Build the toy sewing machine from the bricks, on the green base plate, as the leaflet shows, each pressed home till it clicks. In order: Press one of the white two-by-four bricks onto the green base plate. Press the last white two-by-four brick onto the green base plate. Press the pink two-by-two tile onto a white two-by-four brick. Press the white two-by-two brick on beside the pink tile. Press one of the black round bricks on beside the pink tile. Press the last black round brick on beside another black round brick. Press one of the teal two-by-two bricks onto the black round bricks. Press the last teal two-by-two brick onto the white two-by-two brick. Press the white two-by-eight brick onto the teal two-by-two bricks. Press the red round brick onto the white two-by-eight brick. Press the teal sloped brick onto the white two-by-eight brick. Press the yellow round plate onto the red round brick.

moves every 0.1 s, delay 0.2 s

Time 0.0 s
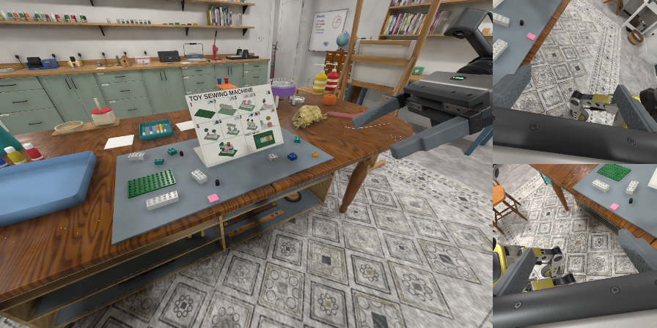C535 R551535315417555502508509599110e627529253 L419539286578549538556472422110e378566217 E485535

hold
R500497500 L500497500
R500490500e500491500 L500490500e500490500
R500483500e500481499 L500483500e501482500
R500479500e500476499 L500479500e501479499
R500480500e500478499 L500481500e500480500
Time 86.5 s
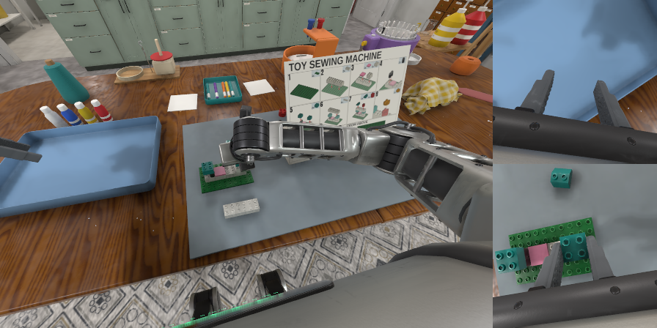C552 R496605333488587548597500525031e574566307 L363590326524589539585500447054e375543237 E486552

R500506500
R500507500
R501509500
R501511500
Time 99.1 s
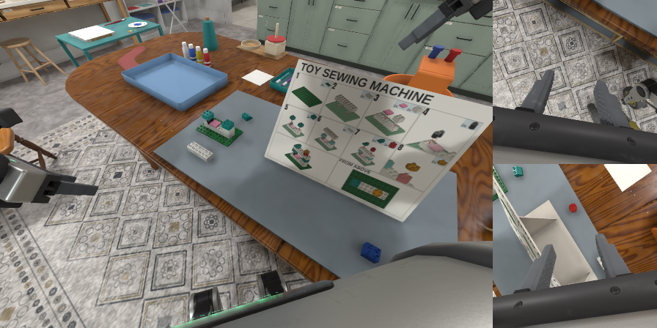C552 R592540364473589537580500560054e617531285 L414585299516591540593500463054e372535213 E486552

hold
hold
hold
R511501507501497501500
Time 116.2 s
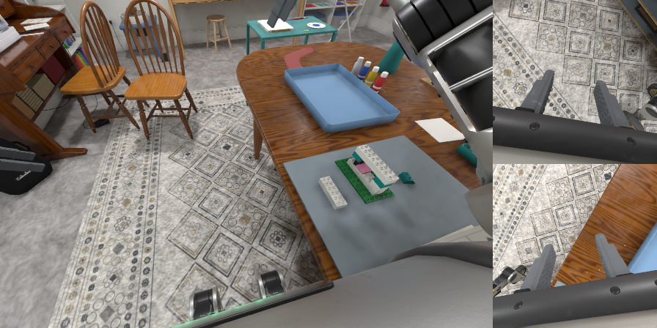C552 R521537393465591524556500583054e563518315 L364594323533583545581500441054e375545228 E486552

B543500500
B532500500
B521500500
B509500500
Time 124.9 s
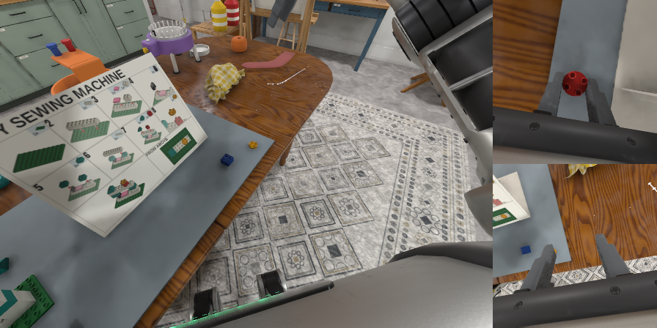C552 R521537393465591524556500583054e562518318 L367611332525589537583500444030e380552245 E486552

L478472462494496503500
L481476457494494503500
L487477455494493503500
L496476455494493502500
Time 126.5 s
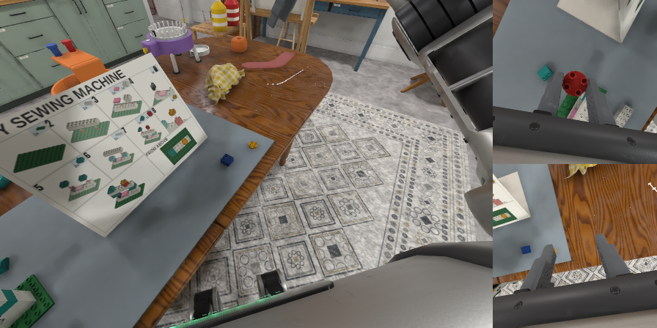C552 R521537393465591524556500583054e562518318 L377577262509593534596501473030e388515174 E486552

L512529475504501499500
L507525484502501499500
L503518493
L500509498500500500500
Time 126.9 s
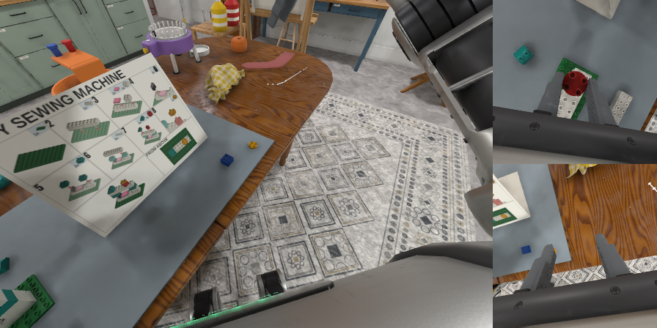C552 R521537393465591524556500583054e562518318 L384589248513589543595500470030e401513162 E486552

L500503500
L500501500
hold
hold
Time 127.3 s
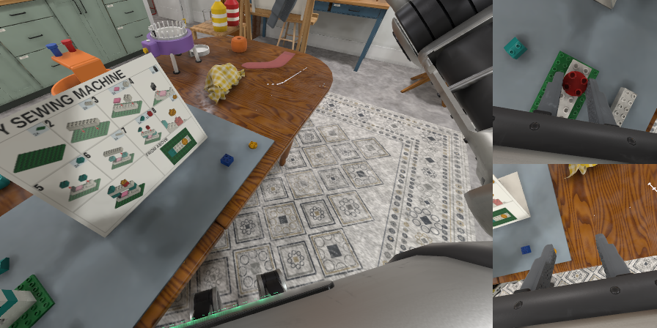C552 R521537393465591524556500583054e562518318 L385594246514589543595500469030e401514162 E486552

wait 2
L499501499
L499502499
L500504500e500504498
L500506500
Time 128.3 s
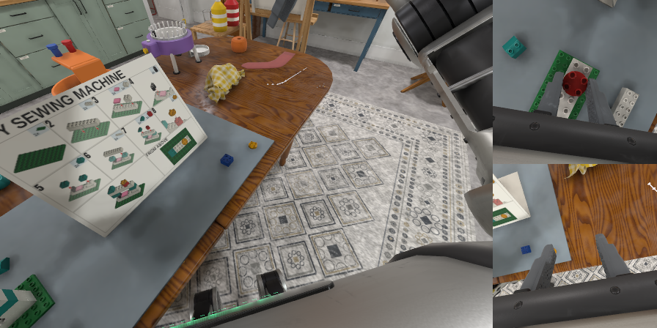C552 R521537393465590524556500583054e562518318 L384596246514589544595500469030e400516162 E486552

L500508499498500500500
L500504499
L500501499499500499500
L500500500
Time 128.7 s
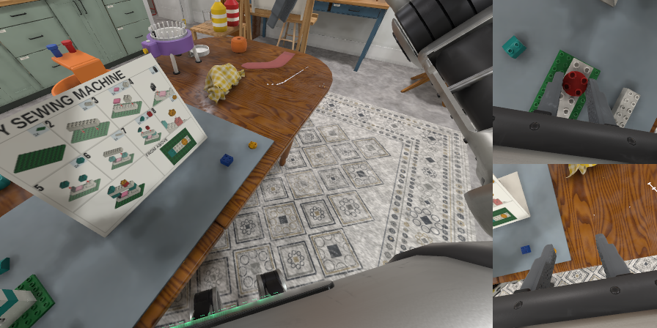C552 R521538393465590524556500583054e562518318 L384597246513589544595501469031e400515162 E486552

hold
hold
L500500499
L500500499500500500514
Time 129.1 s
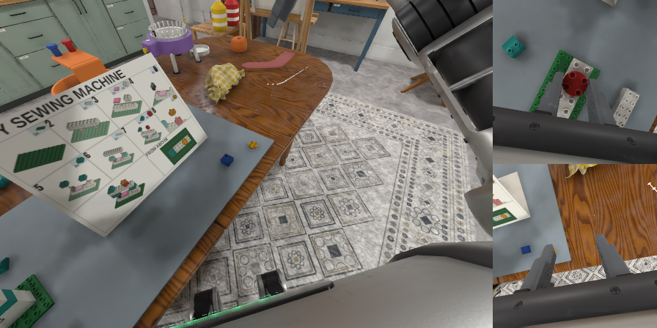C552 R521537393465591524556500583054e562518318 L385596246514589544595500469030e400515162 E486552

hold
hold
hold
R500501500500501500500 L500498500
R498503499500504500500 L500486501
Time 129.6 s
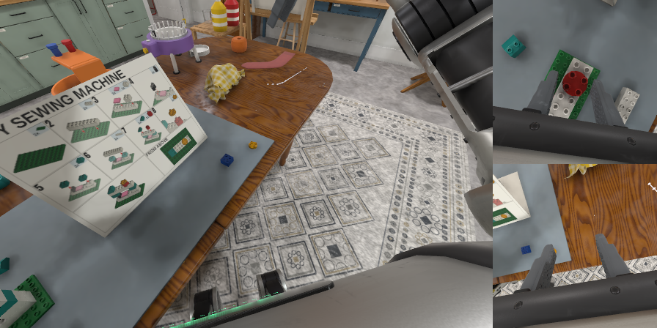C552 R521537393465591524556500583054e562518318 L385596246514589544595500469044e400515162 E486552

R497506498500509500500 L500471501
R496508497500513501500 L499459502500499500500
R495508497500515501500 L498451505501497500509e512497493
R494508497500516500500 L496449509501496499500
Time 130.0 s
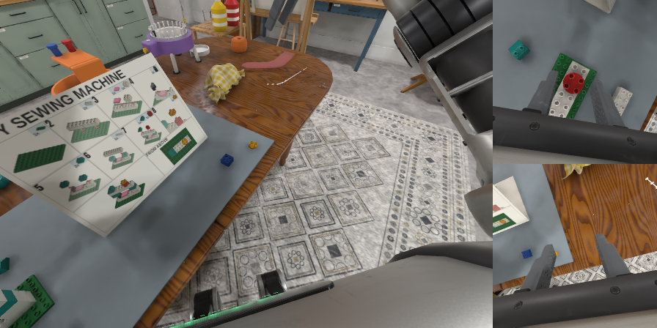C552 R520539393467590527564500577054e564520318 L385588246514589544595500470044e403514160 E486552

R494508497500517500500 L494449512501495499500
R494507497500517500500 L494449514502494499500
R495505497500517500500 L494449514502493499500
R495503496500517500500 L493449514502493500500
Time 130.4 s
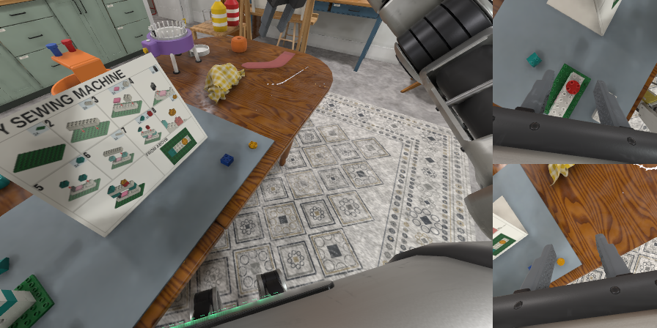C552 R517543391475590535581501558054e567524318 L383565250511588546597500476053e406511159 E486552

R496503496499516500500 L494451514502493500500
R497501497499513500500 L495460512502495499500
R498499498500509500500 L496470509502496499500
R498499499500505499500 L498484505
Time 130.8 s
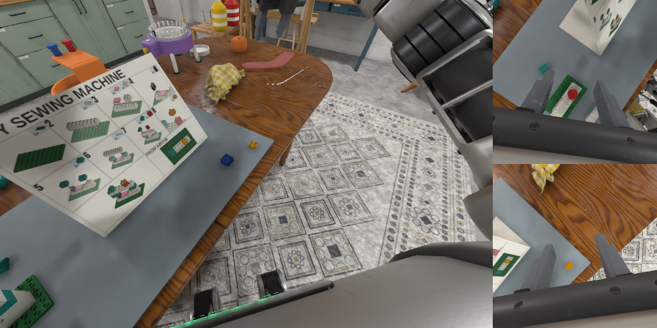C552 R515544390484591539593501536054e567525319 L380543256506587549599500486053e403507162 E486552

L500495502
hold
hold
hold
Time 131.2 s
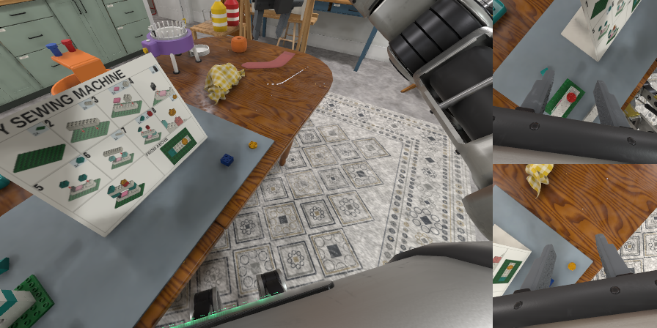C552 R515544389487591540595500530054e565525319 L380537258506587550599500489053e402505164 E486552

L499500500 B500500504
B500500511
B499500519
L500500500 B499500527
L500500499 B499500535
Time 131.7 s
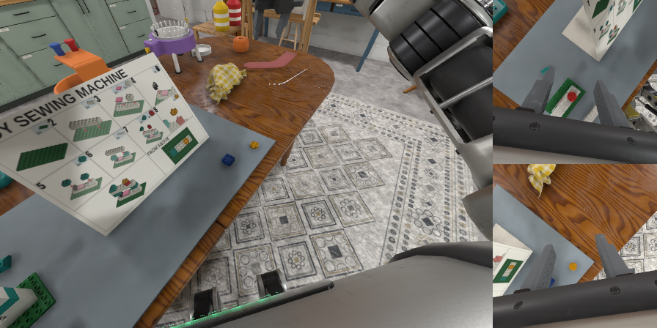C552 R515544389487591540595500530054e565525319 L379537258506586550599500489053e402505164 E486552

R499500500 B499500542
B499500549
B499500555
R499500500 B498500561
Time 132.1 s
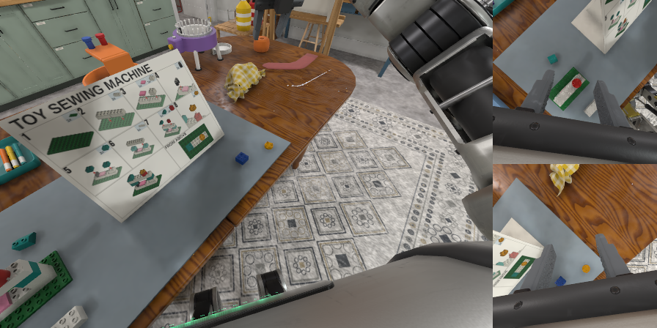C552 R515544389487591540595500530054e565525319 L379537257506586550599500489053e402505164 E486552

L500500499 B498500566
B498500570
B498500574
B498500577
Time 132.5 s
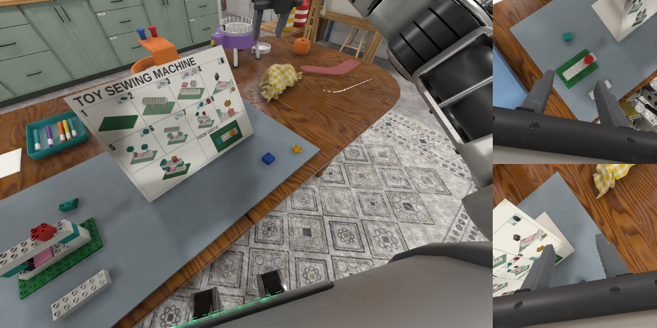C552 R514544389487591540595500530054e565525319 L379537257506586550599500489053e402505164 E486552

B498500579
R499500500 B498499580
B497499581
B497500581
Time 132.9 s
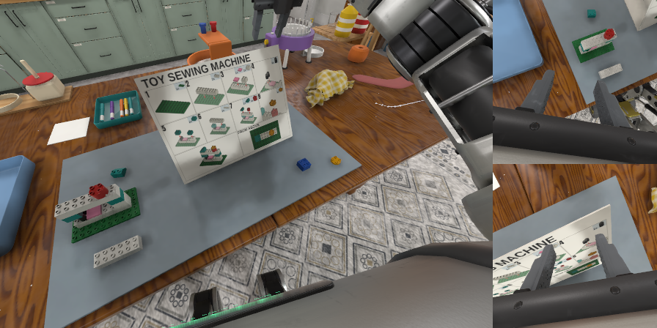C552 R514544389487591540595500530054e565525319 L379537257506586550599500489053e402505164 E486552

B498500579
L499500500 B498500577
B498500575
B498500572
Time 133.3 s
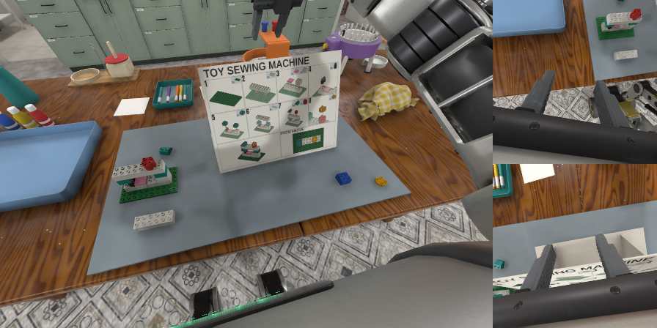C552 R514544389487591540595500530054e565525319 L379537257506586550599500489053e402505164 E486552

B498500568
R501500500 B499500563
B499500558
B499500552
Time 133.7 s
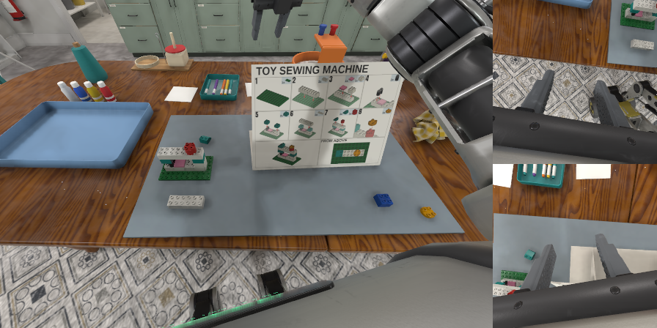C552 R514544389487591540595500530054e565525319 L379537257506586550599500489053e402505164 E486552

B498500545
R501500500 L501500501 B499500538
B499500530
B499500523
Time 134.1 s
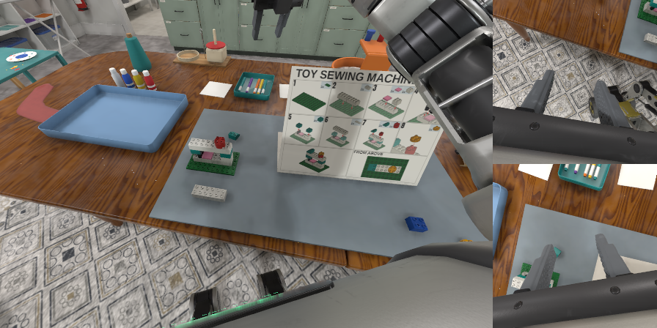C552 R514544389487591540595500530054e565525319 L379537257506586550599500489053e402505164 E486552

R501500500 B499500515
L500500501 B500500507
R501500500 L500500501
hold
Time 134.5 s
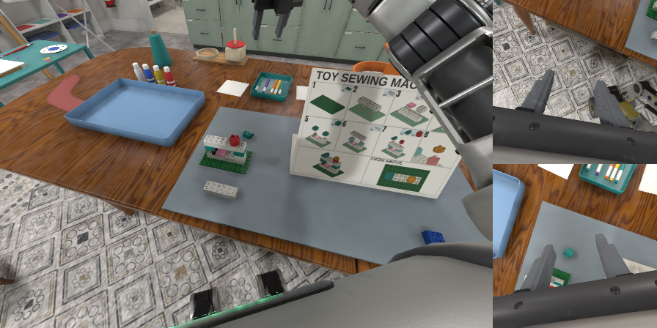C552 R514544389487591540595500530054e565525319 L379537257506586550599500489053e402505164 E486552

hold
hold
hold
R499512496500504500500
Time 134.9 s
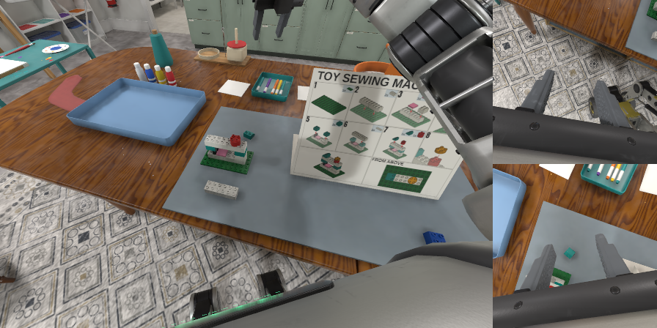C552 R515544389487591540595500530054e565525319 L379537258506586550599500489053e402505165 E486552

R498525492500509500500
R498536490501514500500
R497541488501516500500
R496543487500517500500
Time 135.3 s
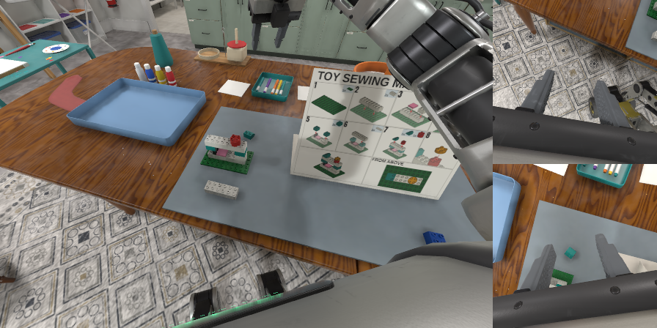C552 R514551387491590542598500521054e567528319 L379537258506586550599500489053e402505164 E486552

R495542487500517500500
R494541488501517500500
R493539489501517500500
R492537490500517500500
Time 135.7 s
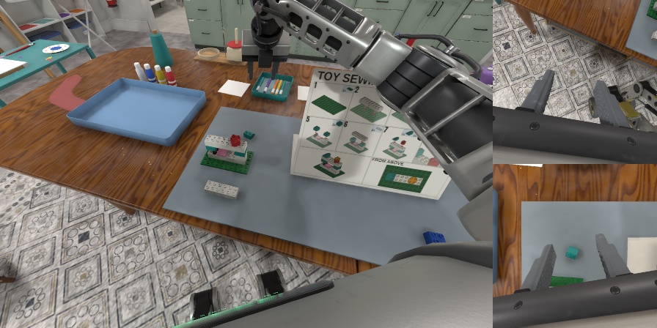C552 R512570381502590543600500495054e568538318 L379537258506586550599500489053e402505164 E486552

R492535492500517500500
R491533494501517500500
R489531494501516500500
R488533495500516500500
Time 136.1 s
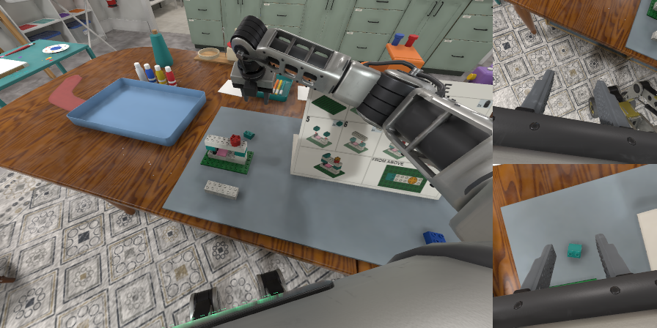C552 R509586377514590542595500469054e563546317 L379537258506586550599500489053e402505164 E486552

R489535496500516500500
R492532497501511499500
R496524498501506499500
R499514499
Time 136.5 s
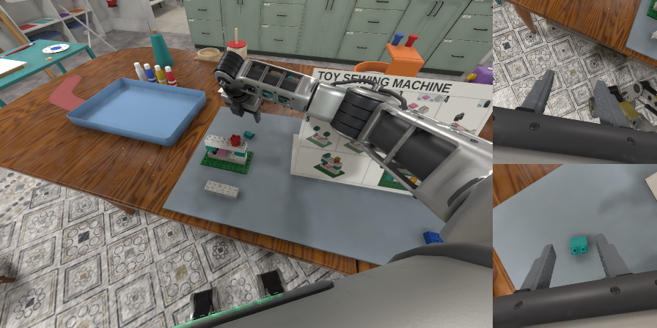C552 R504601375524589538585500447054e553552316 L379537258506586550599500489053e402505164 E486552

hold
hold
hold
R500512499
R501524498
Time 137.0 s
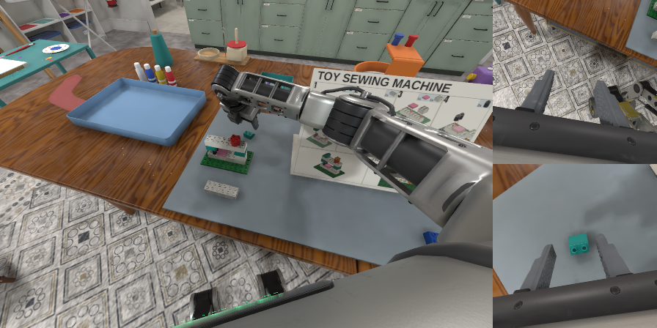C552 R503606375526589538583500444054e550555315 L379537258506586550599500489053e402505164 E486552

R501525499
R500519500
R499514500
R500510500500500500460
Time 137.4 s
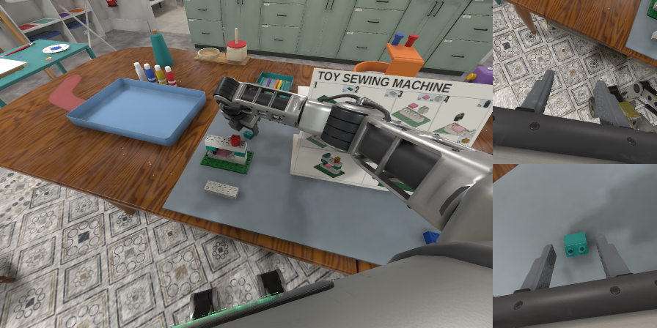C552 R504614375526589538583500444054e549558314 L379537258506586550599500489053e402505164 E486552

R500506500500500501460
R500503500500500500460
R500501500500500500490
R500501500500500500490
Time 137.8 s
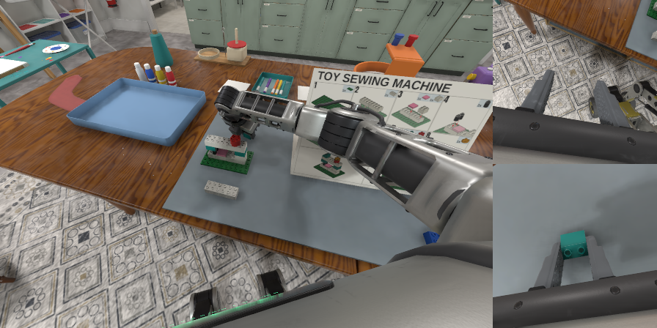C552 R503619375525589538583500444031e548560313 L379537258506586550599500489053e402505164 E486552

R501501500500500500490
hold
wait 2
R500486499499499500500
R498470499499497500500
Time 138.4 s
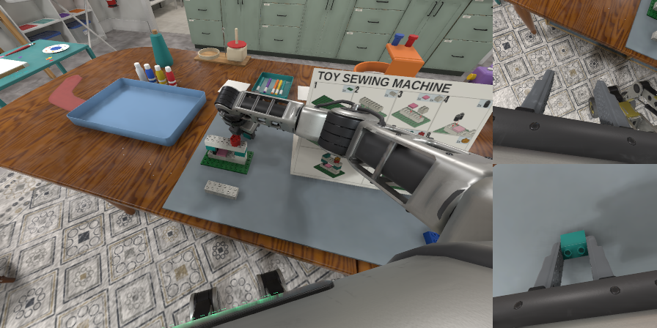C552 R503619375525589538583500444031e548560313 L379537258506586550599500489053e402505164 E486552

R494461497500491500500
R491463495500485500500
R490472494500482500500
R490482493500481500500
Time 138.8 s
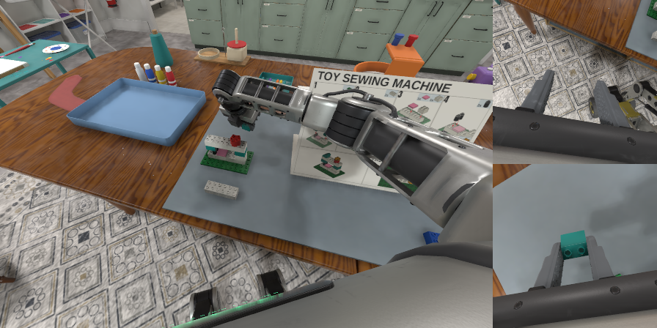C552 R502606373522589540588500453031e551556315 L379537258506586550599500489053e402505164 E486552

R489489493500481500500
R489492493500481500500
R490494493500481500500
R489493492500481501500
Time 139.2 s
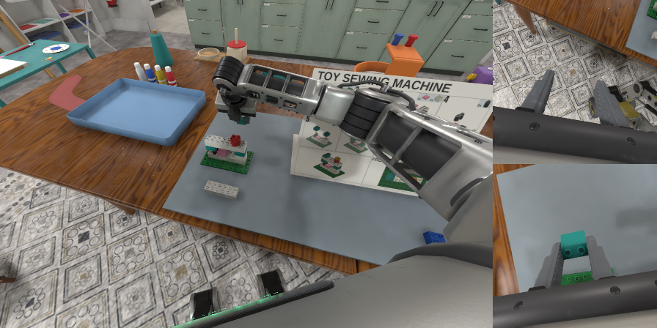C552 R497598370509589545598500480031e557553316 L379537258506586550599500489053e402505164 E486552

R489493492500482500500
R489493492500481500500
R489493492500481500500
R489492492499481500500
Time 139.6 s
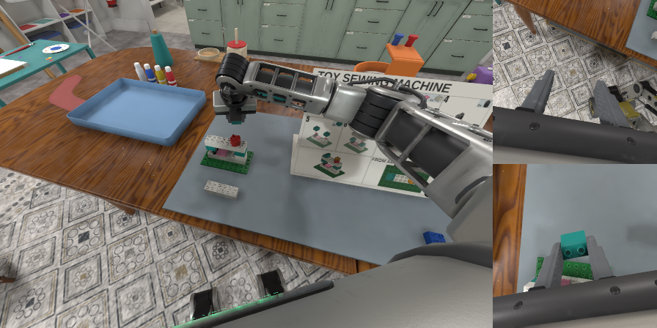C552 R492595367496589546600500509031e561552316 L379537258506586550599500489053e402505164 E486552

R489492492499481500500
R490493492500482501500
R490493491500482501500
R489493491500481500500
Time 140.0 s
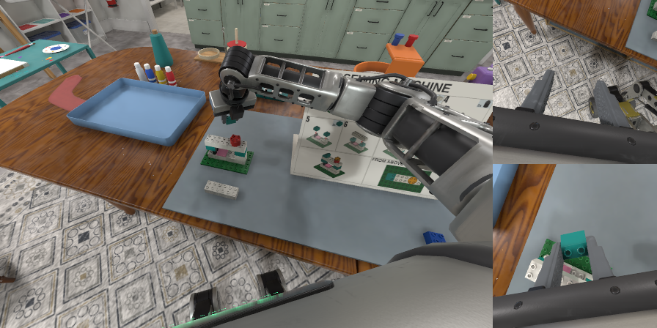C552 R487592363483589542592500538031e564550316 L379537258506586550599500489053e402505164 E486552

R489493491500481500500
R490493490500481500500
R490493490500481500500
R490493491500481500500
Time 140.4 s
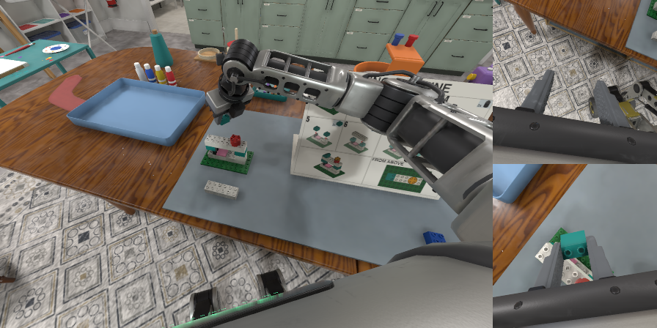C552 R483589359471589535578500563031e566549316 L379537258506586550599500489053e402505164 E486552

R490493491500481500500
R490493490500481500500
R490496490500481500500
R491502490499482500500
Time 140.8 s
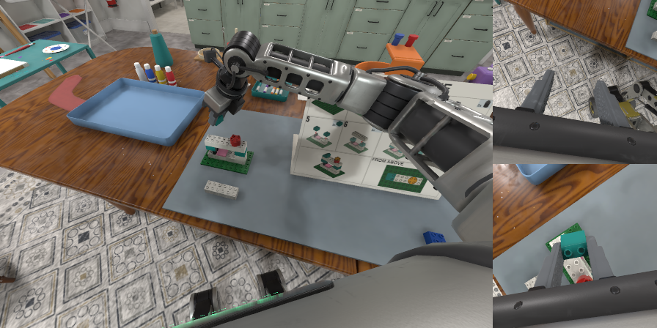C552 R478586355462589526556500583031e566547317 L379537258506586550599500489053e402505164 E486552

R492513491499483500500
R493522492500485500500
R495523495500491500500
R498518498500497501500
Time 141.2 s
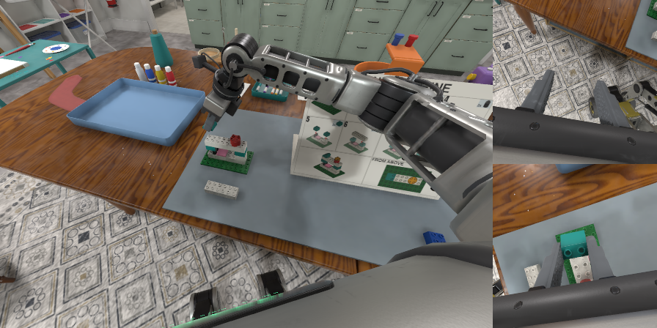C552 R474589351457589514531500595031e565548317 L379537258506586550599500489053e402505164 E486552

R500510500
R501504500500500500500
R500501500
hold
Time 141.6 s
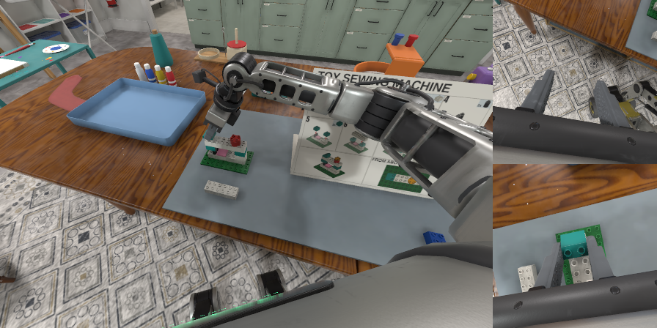C552 R473595350456589512526500597031e564552316 L379537258506586550599500489053e402505164 E486552

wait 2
R501500500
R502501500
R501502500500499500500
R500503500
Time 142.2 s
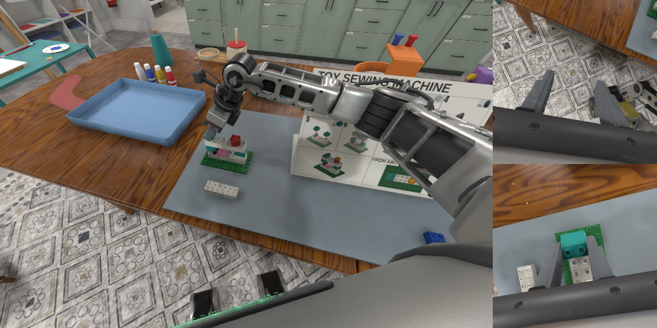C552 R474595350456589512526500597031e564552316 L379537258506586550599500489053e402505164 E486552

R500503500
R500504500
R500506500
R500507500500500499500
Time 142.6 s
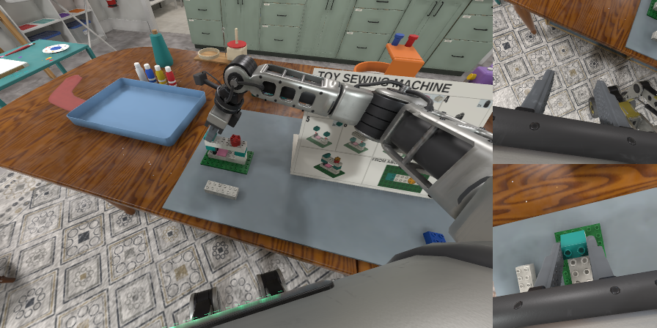C552 R474597350456589511525500597031e564553315 L379537258506586550599500489053e402505164 E486552

R501510500
R501512499
hold
hold
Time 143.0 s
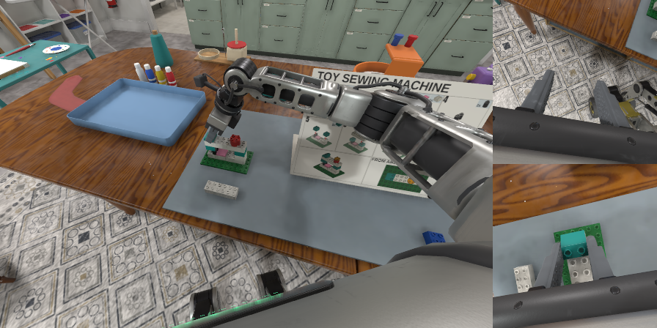C552 R474598350456589512525500597031e564553316 L379537258506586550599500489053e402505165 E486552

R501505500
R501501500
R501500500500500499500
R500500499500500500500
hold
R500500500
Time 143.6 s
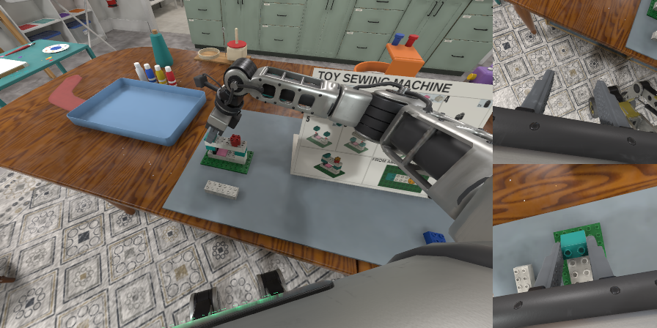C552 R474598350456589512525500597031e564553315 L379537258506586550599500489053e402505164 E486552

R500500500500500500514
hold
hold
hold
R501498500
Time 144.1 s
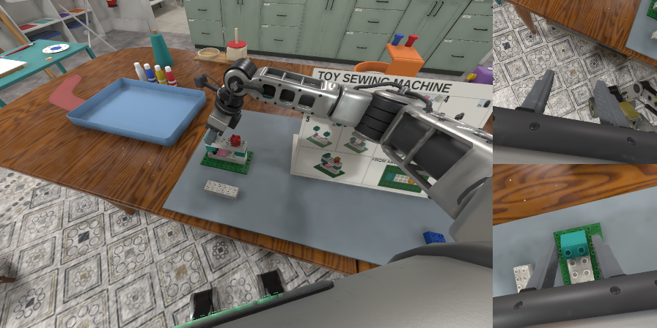C552 R474598350456589511525500597045e564553315 L379537258506586550599500489053e402505164 E486552

R504487499
R509474496500501499500
R522470490500501498500
R536473485499501498509
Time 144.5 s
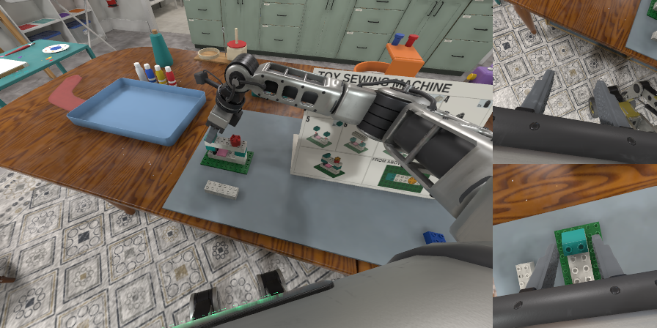C552 R475594349456589512526500597045e565552315 L379537258506586550599500489053e402505164 E486552

R544480482499501497500
R547488479498501497500
R549494478498501497500
R550497479499502496500
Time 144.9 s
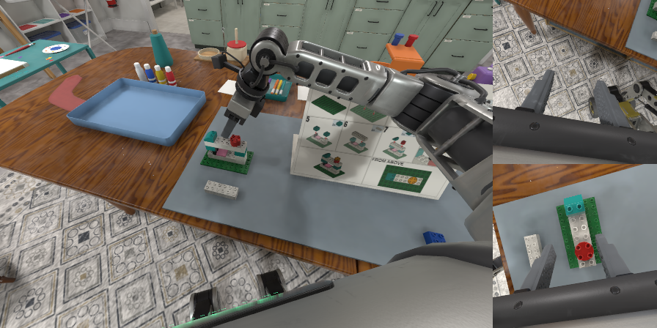C552 R491583342460591512527499596054e578547314 L379537258506586550599500489053e402505164 E486552

R550498479499502496500
R550499479498501497500
R550499479
R550498480499501498500
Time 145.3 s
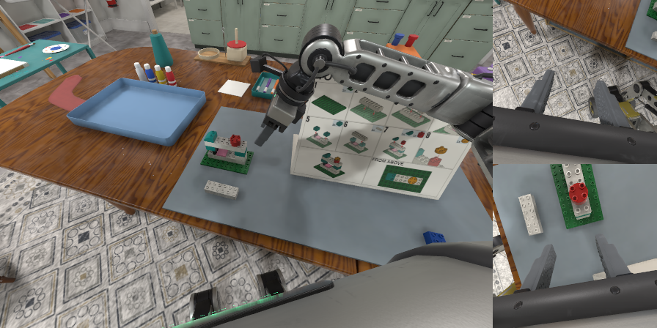C552 R513582333464593512530499595054e597544304 L379537258506586550599500489053e402505164 E486552

R550497481
R550497481
R550496481
R549496482499501500500
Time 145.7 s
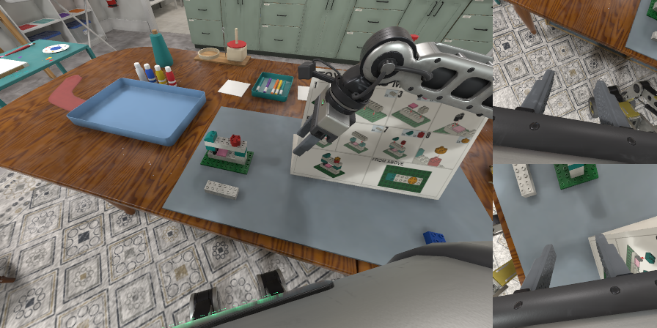C552 R535580324466593512531499595054e615538287 L379537258506586550599500489053e402505164 E486552

R549496483500501501500
R549496483500500502500
R549497482500500502500e506477442
R549499481
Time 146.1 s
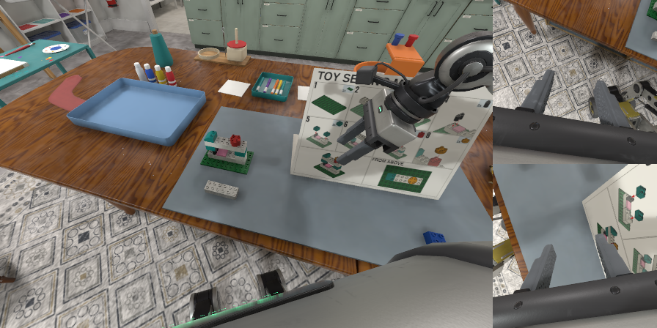C552 R557578316465593512532500595054e627527262 L379537258506586550599500489053e402505164 E486552

R548501479500500501500
R547504477500500501500
R546506476
R546509475500500500500
